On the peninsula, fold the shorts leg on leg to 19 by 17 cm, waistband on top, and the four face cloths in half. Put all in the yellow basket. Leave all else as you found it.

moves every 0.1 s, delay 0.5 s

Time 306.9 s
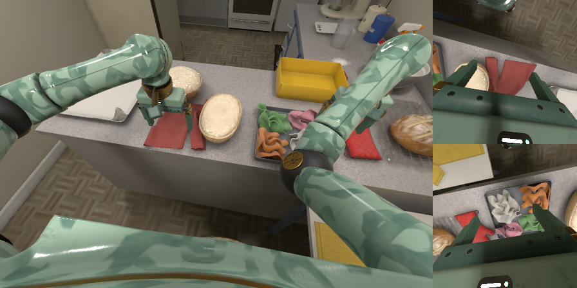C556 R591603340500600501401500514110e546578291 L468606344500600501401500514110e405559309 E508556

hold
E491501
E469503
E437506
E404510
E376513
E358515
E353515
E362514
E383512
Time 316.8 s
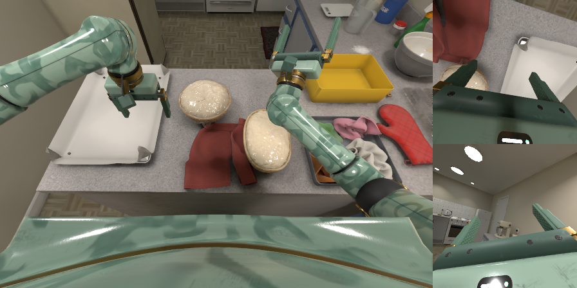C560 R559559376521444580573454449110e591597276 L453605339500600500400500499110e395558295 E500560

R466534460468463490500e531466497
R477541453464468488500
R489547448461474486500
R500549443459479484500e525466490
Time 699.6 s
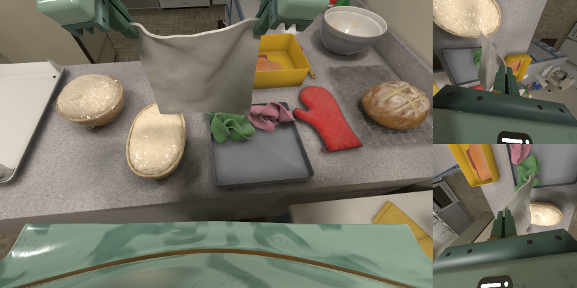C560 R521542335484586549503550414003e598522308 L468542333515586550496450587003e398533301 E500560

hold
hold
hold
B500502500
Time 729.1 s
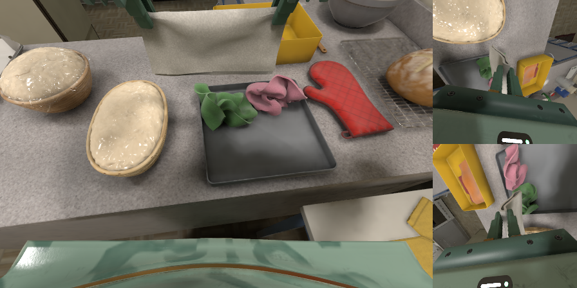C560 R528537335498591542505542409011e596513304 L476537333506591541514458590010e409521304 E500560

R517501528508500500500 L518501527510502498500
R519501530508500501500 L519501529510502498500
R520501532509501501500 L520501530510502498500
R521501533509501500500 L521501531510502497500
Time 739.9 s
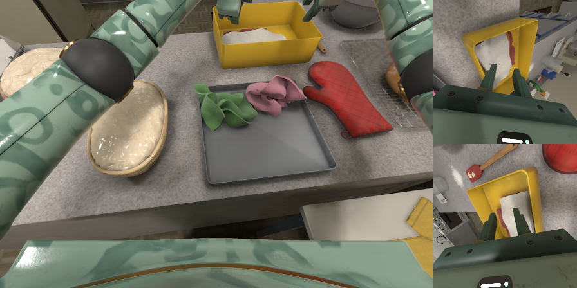C560 R568563403498584554503554416040e588546309 L517561393518576563521435573040e460546310 E500560

hold
R500498499 L500498499
R499494498e499496499 L500494498e501496498
R499487498501500500500e497489498 L500487498501500500500e503490496
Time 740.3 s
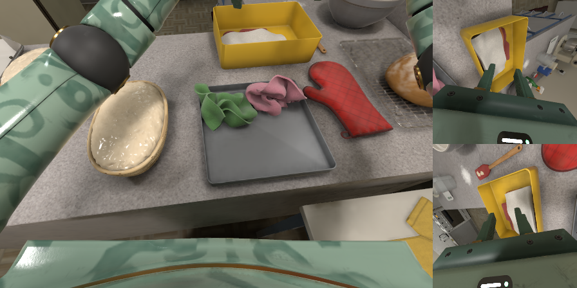C560 R568551400498584554503554416040e589540310 L517551391518574564520433572040e459541311 E500560

R500480498e494481496 L500479498e504481493
R500474498e492474496 L500474498e506475492
R500470498e491470497 L500471498e507472492
R500472499e492471497 L499473499e506473493
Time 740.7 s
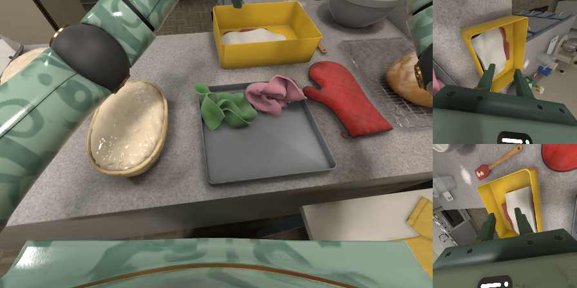C560 R568550400498584554503554416040e589540309 L517551391518575564520433572040e460541311 E500560

R499477500e492474497 L500477500e505475493
R500481500e493477496 L500481500e505477493
R500480499e493476496 L500479500e505476493
R500477499e493474496 L500477499e505475493
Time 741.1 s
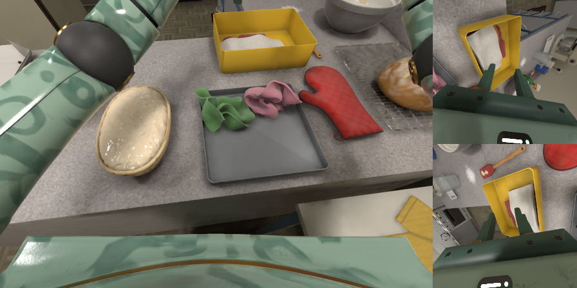C560 R568549403498584555503555416040e587540311 L517549394518574565520433571040e461542312 E500560

R500477500e493473497 L500477499e505474494
R500480500e493475497 L500480499e504476494
R500481500e492476497 L500480500e505476494
R500482500e492476497 L499481501e505476494
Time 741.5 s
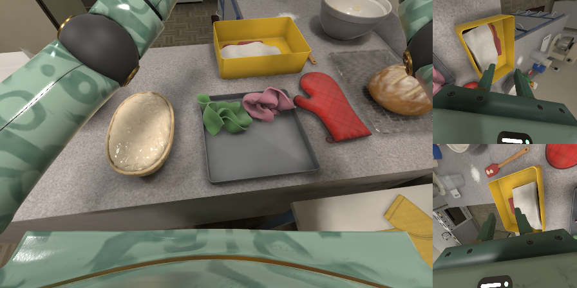C560 R568549406498584555503555416040e583538313 L517549397518574565520433571040e464540312 E500560

R499486499e493480497 L500486500e504481495
Re495490499 Le504491496
R500499500
hold
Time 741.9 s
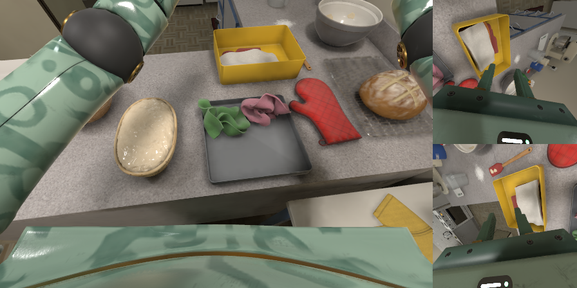C560 R568549409498584555503555416040e580536314 L517549400518574565520433571040e466538312 E500560

R500498501500500500500 L500498500500500500500
hold
hold
R496502492498503503500 L495502496500503500500
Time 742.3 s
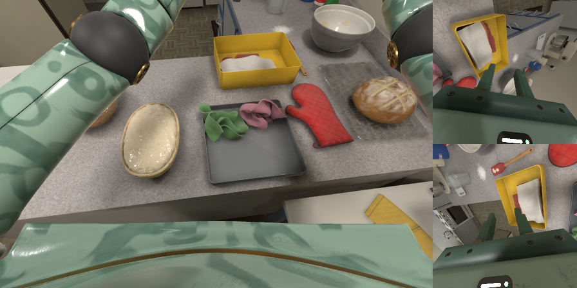C560 R568552411498584555503555416040e578535315 L517552402518574564520433571040e468537312 E500560

R491508484494506507500 L488508491501507499500
R487513476492508509500 L480513486501509499500
R485514472492509509497 L475514482501510500497
R484515469492509509500 L474515480501510500500
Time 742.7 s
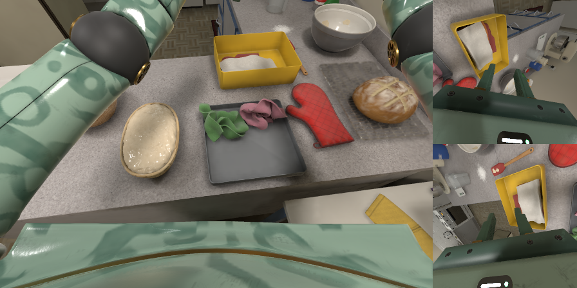C560 R568552411498584554503555416040e577535315 L517552402518574564520433572040e468538311 E500560

R483516466491508510500 L473517479500510499500
R482518465491508510500 L471518479500510499500
R480519464491508510500 L469519479500510500500
R479519464491508510500 L471519479500510500500
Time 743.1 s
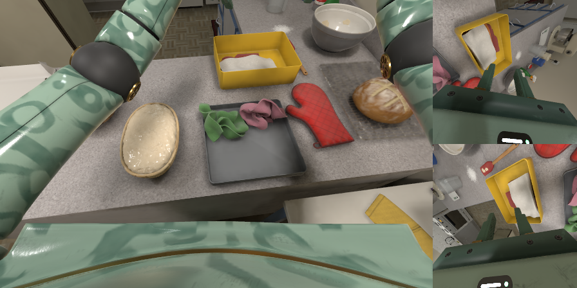C560 R564555404494587548491548413040e579540314 L512555397525573563527432568040e461548312 E500560

R479519465491508509500 L472520479500510499500
R479520466491508509500 L474520480500511499500
R478521467491508510500 L476521482501511499497
R478521469491509510497 L480521484501510500500
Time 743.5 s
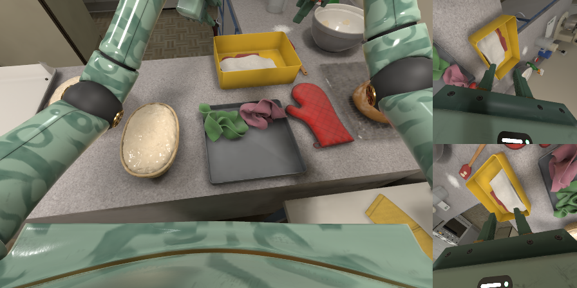C560 R557563390488591540474536410037e581553312 L500563389534572560536431563037e447563309 E500560

R478521471491509510500 L484521487501510500500e485518485
R478521473490509508500 L489521490501510499500
R477523475488509505500 L492523491500511498500
R476525475488509504500 L493525492501512497500
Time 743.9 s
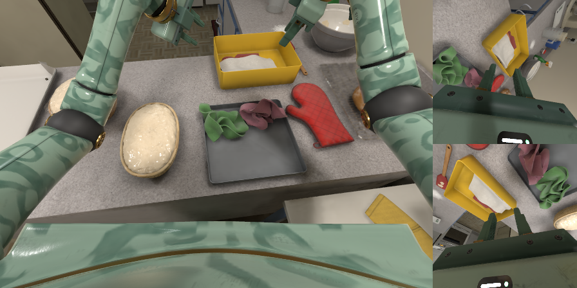C560 R548571376480593531460521411037e584563308 L489571381543571555544430556037e434575303 E500560

R475526476488509503497 L494527493501512497500
R475527476488510503500 L495528493501512498500
R474528477488510503500 L496529494501512498500
R474528478488510503500e488515493 L496528494502511497500
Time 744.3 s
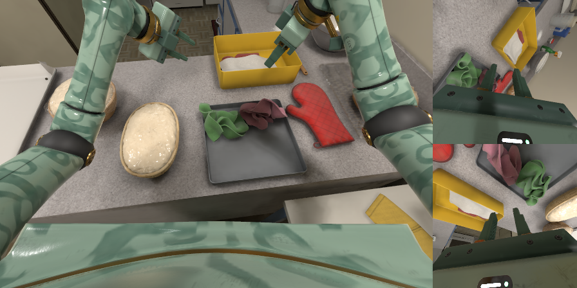C560 R539580364472593523446504416034e587570303 L483580376552570549551429548034e427582296 E500560

R475527479488509503500e486516493 L496528494502511497500
R476525480489509503500 L496527494502512498500
R477524482489510503497 L498525494501512498500
R480522484489510503500 L498522495501512497500
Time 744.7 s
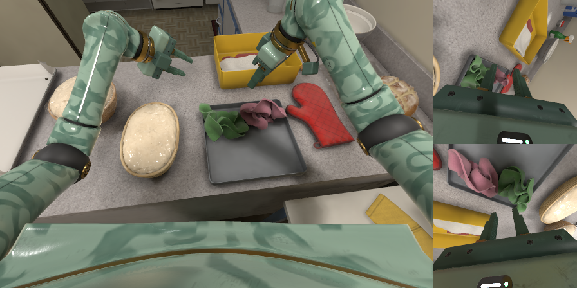C560 R529591354471595511435488425031e587574301 L480591373562567540556426537034e424587291 E500560

R482520484489510503500 L498520495501511497500
R488513489492507502500 L498513496501508498500
R495505495
R499500499
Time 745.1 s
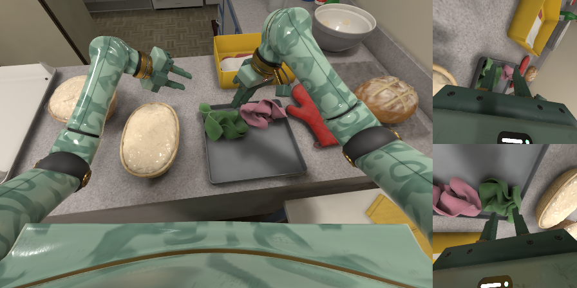C560 R518603346468595499426474438031e582580298 L479603371571564530559423525034e423590287 E500560

hold
hold
hold
R499504498500502499497
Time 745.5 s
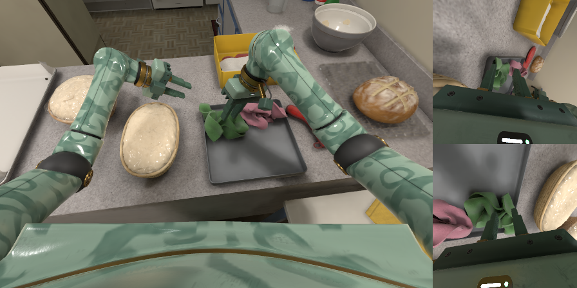C560 R512610341464593490420464452028e578584296 L478611369577561520559421516034e424591287 E500560

R497509496501503498495
R496512495501504498500e495510492
R496512495501505498497
R496513496501505498500
R496513496501504498500
R496512495501504498500
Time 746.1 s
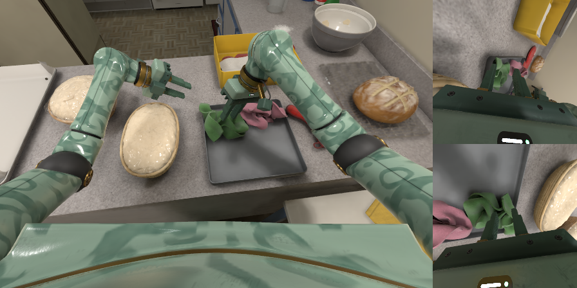C560 R512611340464593491419464453026e578585296 L478611369577561520559421516034e424591287 E500560

R497511495501504498500
R498507497
R499502499501501499497
hold
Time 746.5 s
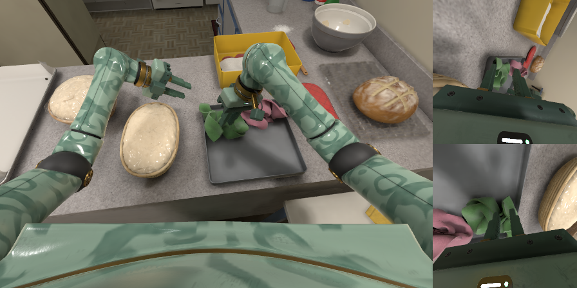C560 R510616339467594494415467458020e576588293 L478611369576561520559421516034e424591287 E500560

hold
hold
hold
R499504500
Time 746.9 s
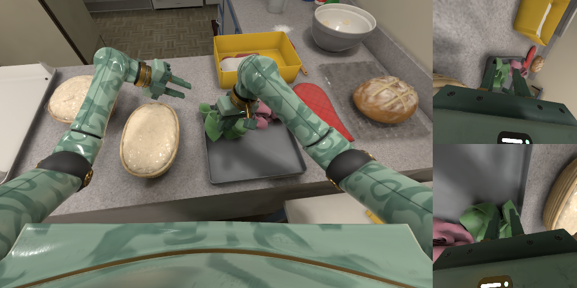C560 R509621337469595497413470462020e575591290 L478611369576561520559421516034e424591287 E500560

R497510500
R496514499
R496514499
R496511499
R497508499
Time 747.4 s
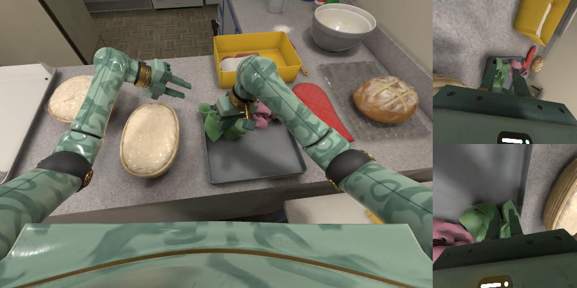C560 R508621337469595498412471462017e575591290 L478611369576561520559421516034e424591287 E500560

hold
R500501499
Re497502498
R500500500500500500492
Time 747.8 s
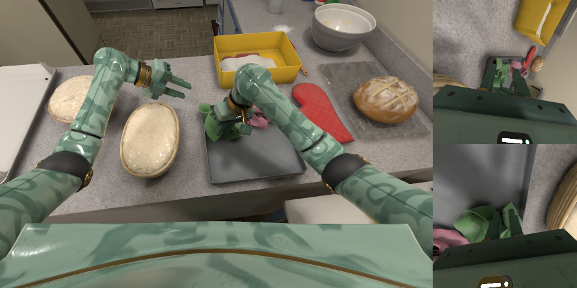C560 R507626337469595497412471462017e573593289 L478611369576561520559421516034e424591287 E500560

hold
hold
hold
R500499499500500500495
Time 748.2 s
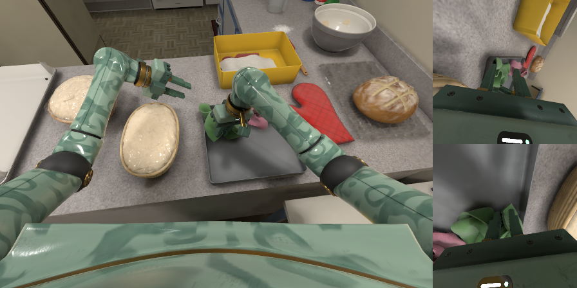C560 R506628337469595497412471462017e572593288 L478611369576561520559421516034e424591287 E500560

hold
hold
hold
hold
R500500500500500500490
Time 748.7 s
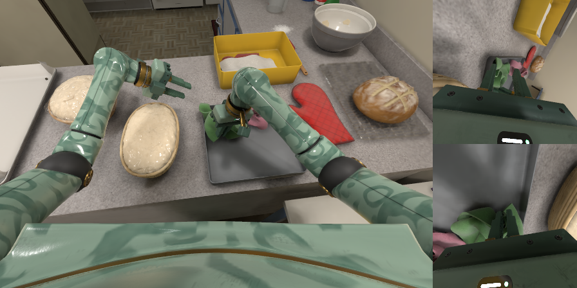C560 R506628337469595497412471462008e572594287 L478611369576561520559421516034e424591287 E500560

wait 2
R500491499500501497500 L498491499497498500500
R499483499499501495500 L495483498494495499500e496497501
R498478499499502494500 L493477497493494498500
R498476499499502494500 L493475496493495498500
R498473499499502493500 L492474496493495498500
R498472499499502493500 L491475496493494498500
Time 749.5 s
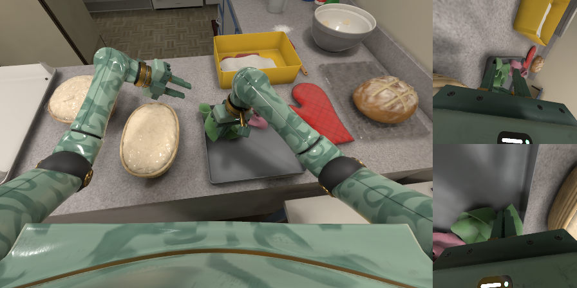C560 R506628337469595497412471462003e572594287 L478611369576561520559421516034e424591287 E500560

R496472498499501494500 L489477494491493497500
R495471497498501496500 L488478492490491496500
R494468496498501496500 L486478491490490495500
R493466495498500496500e496470519 L484479489491490495500
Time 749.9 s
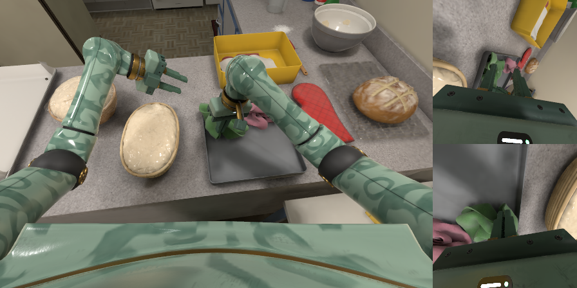C560 R506620337477597497409477465003e571589293 L476602368576561520556422528034e421589288 E500560

R492465494499500496500e495469518 L483480487491491495500
R492464493499501496500e495465518 L482481486490491494500
R492465492498501496500 L482482486490490494500
R491465492498501497500 L483484485490490495500
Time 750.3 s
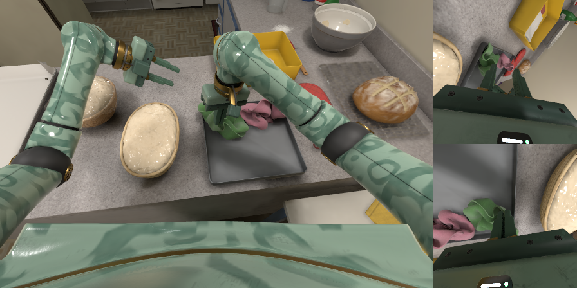C560 R504608336485599497407485467003e570579301 L471592366576561521548424543034e414586288 E500560

R491466492499500497500e495456513 L484488485490491495500
R492467492498501497500e494457510 L485491485490491495500
R492467492496503500500e496467506 L487494485491491495500
R491467491493506504500e496475504 L489495485491492494500
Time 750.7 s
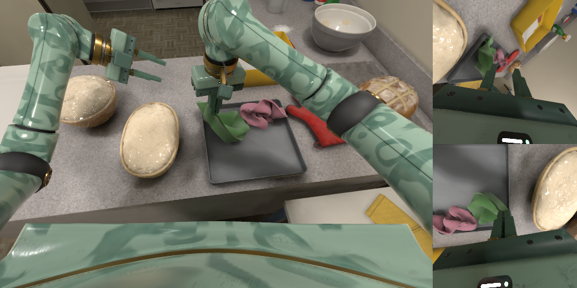C560 R501594334491599496406490468003e568565309 L464584360578558525535428560034e406584284 E500560

R490466491492507505500e499478502 L491496484491493494500
R490466491492507506500e497479502 L491496483492493494500
R489466490492507506500 L491497482492492494500
R489467489491507506500 L492498482491492494500
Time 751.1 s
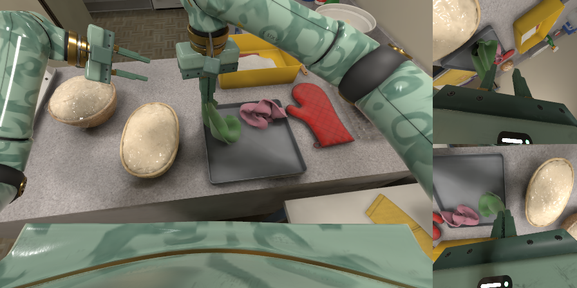C560 R498579331496600493405494469003e566548315 L457579354578556528520436574034e397582277 E500560

R490470490492507506500 L493497483491492494500e491500480
R492473491492508506500 L493498483491493494500e492501480
R493477493492508507500 L494498485491493495500
R494482493492507507500 L495499486492493495500
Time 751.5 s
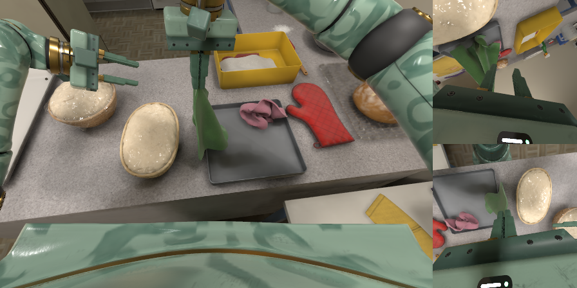C560 R493565327488598484403485479002e565538316 L453577348579553531505444583034e391582269 E500560

R495486494492504507500 L496499488493494495500
R495489494493502508500 L496499489495495496500
R496490495494501508500 L497500490496497497500
R496491495494501508500e502512500 L497500490495497497500
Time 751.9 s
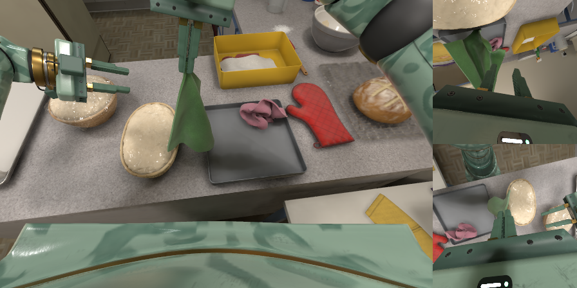C560 R489553323478594474403475492002e564530316 L449576340580550534490456589034e387583260 E500560

R496491495494501508500e501513500 L496500490495497496500
R496492495494501508500 L496500490495496496500
R497492495494501508500 L497500490496496496500
R497492495494501508500 L498500491496497497500
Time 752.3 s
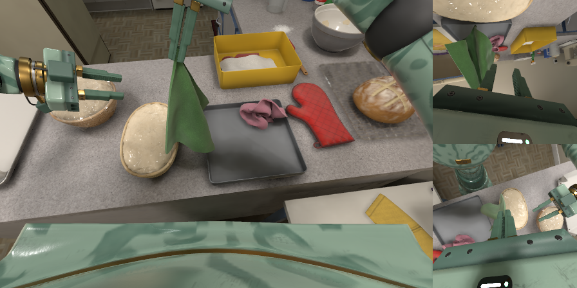C560 R487546320467588466406465502002e566531316 L447575335580548537479466592034e384582253 E500560

R497492496494501508500 L498500492495497497500
R497493496494501509500 L498500492495497497500
R498494496494501509500 L497501493496496497500
R498494496494501508500 L498501493496496497500
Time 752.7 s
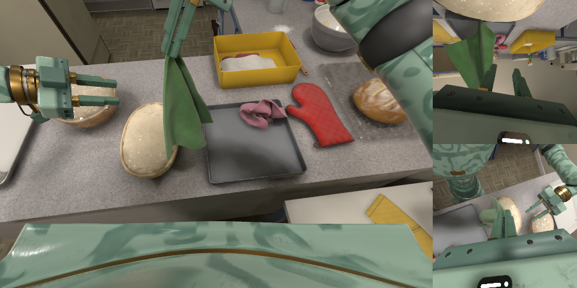C560 R485543318457580459411455506002e566535316 L446576331581546537472474592034e382582248 E500560

R498494497494501508500 L499500493495496496500
R497494497494501508500 L499500494495497496497
R497496497494501508500 L498500495496497497500
R498496497494501508500 L499500496496497497500
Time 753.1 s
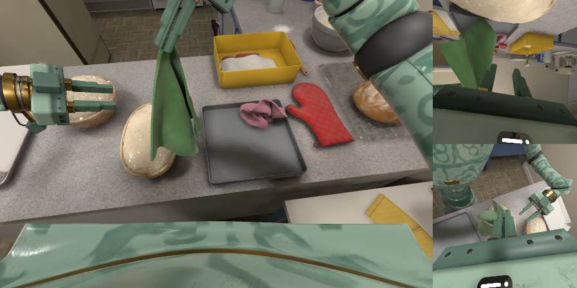C560 R484539317447571453417446512002e568540316 L445576328581545538466481592034e381581243 E500560

R499497498496501506500 L499500496497497497500
R499498498497500504500 L500500497498498498500
R499499498498500503500 L500501497498498499500
R499499499498500503500 L499500497498499499500
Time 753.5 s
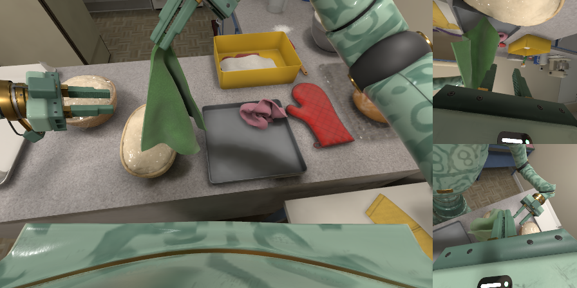C560 R483537315439560448424438518002e569546315 L444576325581543540460489591031e381581239 E500560

R499498499498501503500 L499500497498499498500
R499498498498501503500 L500500498499498498500
R499498498498500503500e497509498 L500500498499498498500
R500498499498500503500 L500500498498499499500
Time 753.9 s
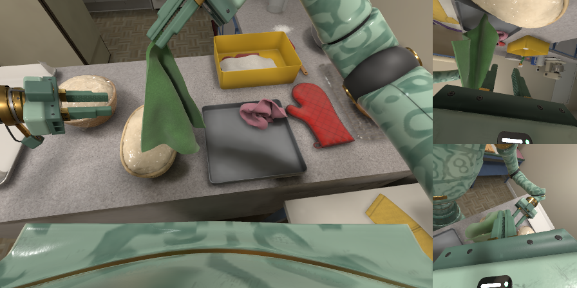C560 R482536315434551445429433523002e569550314 L443576324581542542456495590031e381582236 E500560

hold
L501500499500500500500
hold
hold
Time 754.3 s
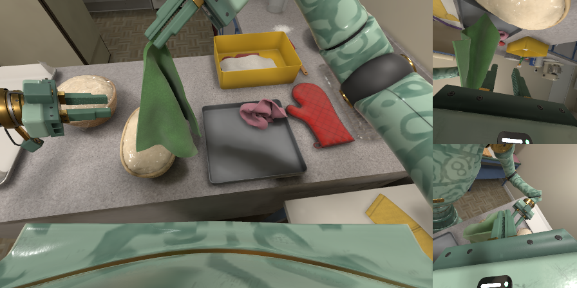C560 R481536314431547444432431525002e569553314 L443577323581541542454498589031e382582234 E500560

hold
hold
hold
hold
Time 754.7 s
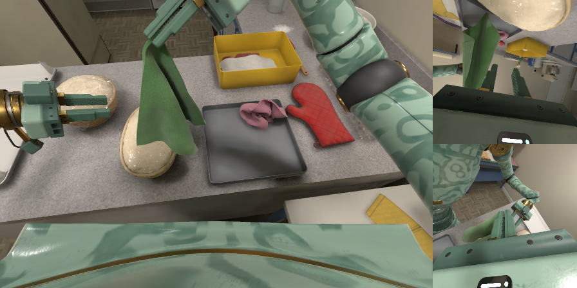C560 R481535314430544443434430526002e568555313 L443577322581541543453500588031e382582234 E500560

hold
hold
hold
hold
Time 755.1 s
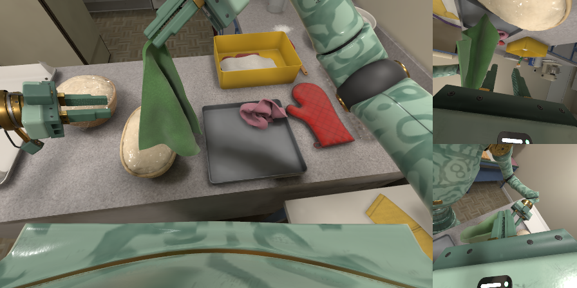C560 R481535314430544443434430526002e568555313 L443577322581541543453500588031e382582234 E500560

hold
hold
hold
hold
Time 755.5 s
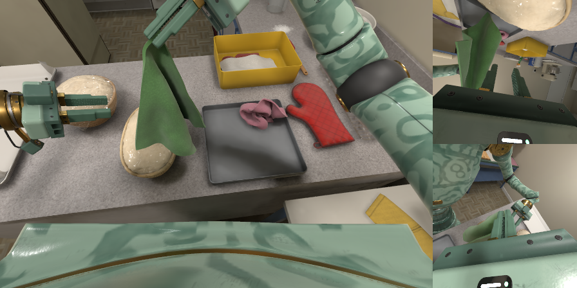C560 R481535314430544443434430526002e568555313 L443577322581541543453500588031e382582234 E500560

hold
hold
hold
hold
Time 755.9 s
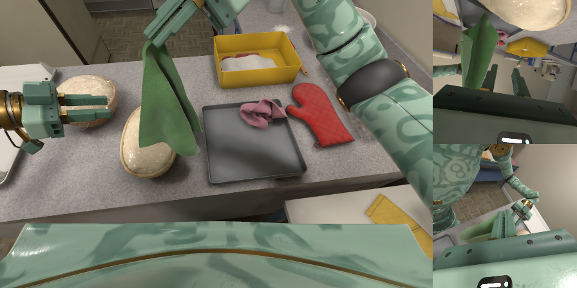C560 R481535314430544443434430526002e568555313 L443577322581541543453500588031e382582234 E500560

hold
hold
hold
hold
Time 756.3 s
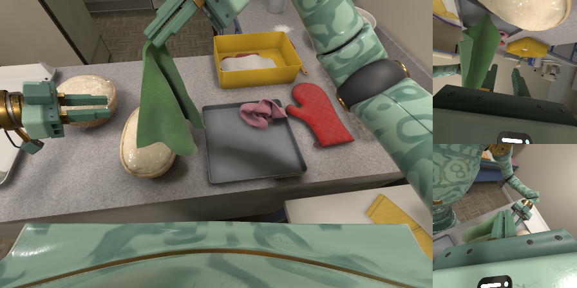C560 R481535314430544443434430526002e568555313 L443577322581541543453500588031e382582234 E500560

hold
hold
hold
hold
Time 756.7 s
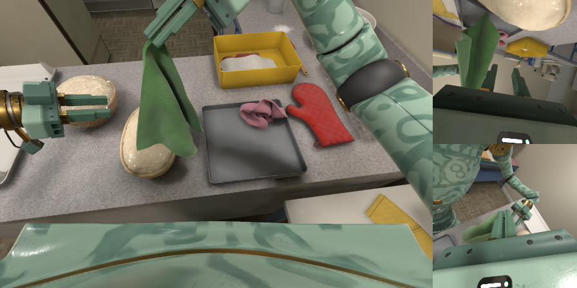C560 R481535314430544443434430526002e568555313 L443577322581541543453500588031e382582234 E500560

hold
hold
hold
hold
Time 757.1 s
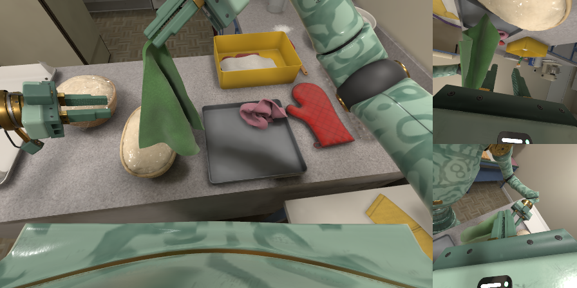C560 R481535314430544443434430526002e568555313 L443577322581541543453500588031e382582234 E500560

hold
hold
hold
hold
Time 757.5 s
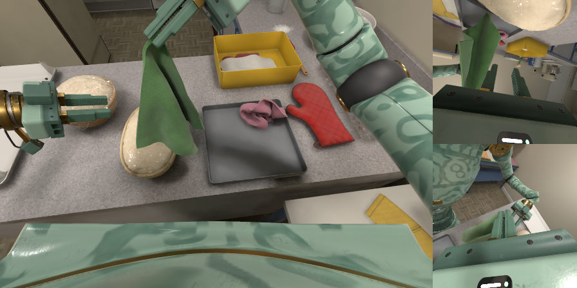C560 R481535314430544443434430526002e568555313 L443577322581541543453500588031e382582234 E500560

hold
hold
hold
hold
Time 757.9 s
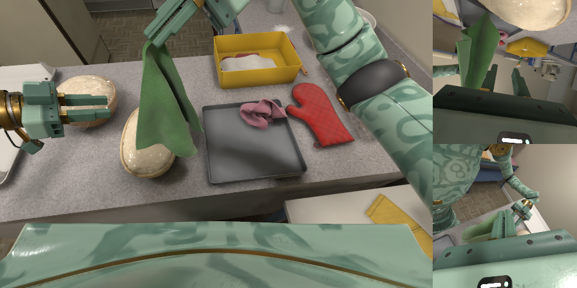C560 R481535314430544443434430526002e568555313 L443577322581541543453500588031e382582234 E500560

hold
hold
hold
hold
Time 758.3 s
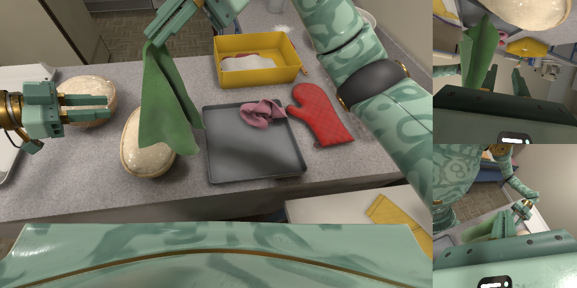C560 R481535314430544443434430526002e568555313 L443577322581541543453500588031e382582234 E500560

hold
hold
hold
hold
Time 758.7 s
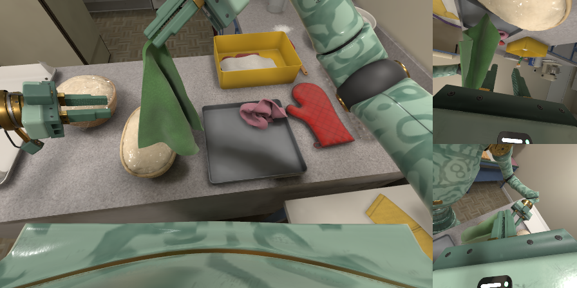C560 R481535314430544443434430526002e568555313 L443577322581541543453500588031e382582234 E500560

R503502500505499496500
R507504502510497492500
R510504503512496490500
R511504503512497489500
R512504503512497489500
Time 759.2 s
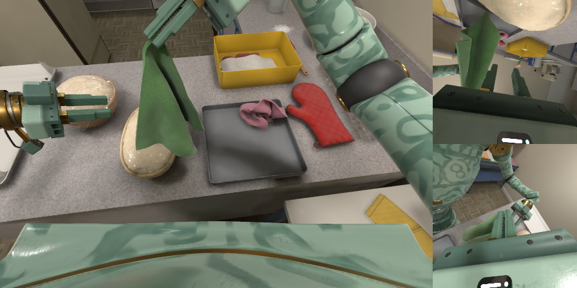C560 R481535314430544443434430526002e568555313 L443577322581541543453500588031e382582234 E500560

R513504503513496489500
R513504504513496489500
R513504504512496488500
R513504504512496488500
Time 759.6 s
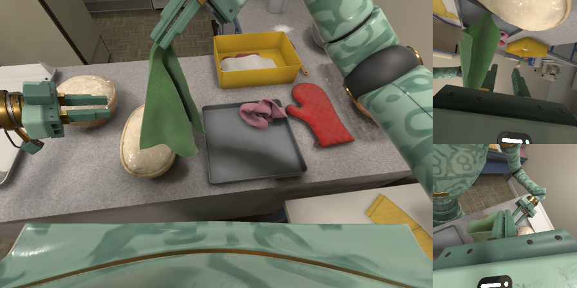C560 R484537315437556447427434517002e569548315 L443577322581541543453500588031e382582234 E500560

R512504504513496489500
R512503503513496489500e500483499
R511503503512496490500
R509502502510491493500
